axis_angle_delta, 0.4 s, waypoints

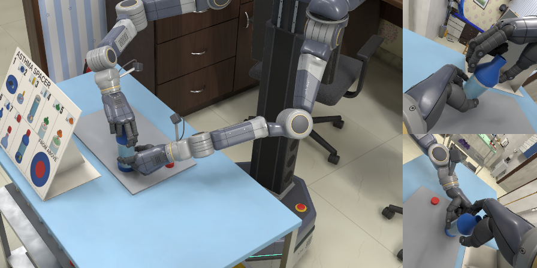R 642 -111 131, 1 -2 -100, 37 93 -1, 64, tips 15 7 124, 23 86 125, 6 87 125, -10 41 66, -22 39 60. L 642 -108 59, 0 -91 -40, -100 0 0, 28, tips 14 -17 124, 14 -75 125, 6 -45 62, -10 -43 56, -22 -42 51. Base. Camera 1625 888 1251, -63 -46 -62, -61 79 4

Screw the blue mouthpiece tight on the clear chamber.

right position: 0.0 0.1 0.0; rotation: 0.00 0.01 1.00 12.0; gripper: 6.5; thumb: 0.0 0.0 0.0; index: 0.0 0.0 0.0; middle: 0.0 0.0 0.0; ring: 0.0 0.0 0.0; little: 0.1 0.0 -0.1
left position: 0.0 0.0 -0.2; rotation: 0.75 0.45 -0.48 0.2; gripper: 1.3; thumb: 0.1 -2.9 -0.7; index: 0.4 2.9 -0.8; middle: 0.0 0.0 0.0; ring: 0.0 0.1 0.0; little: 0.0 0.0 0.0
base: 0.0 0.0 0.0
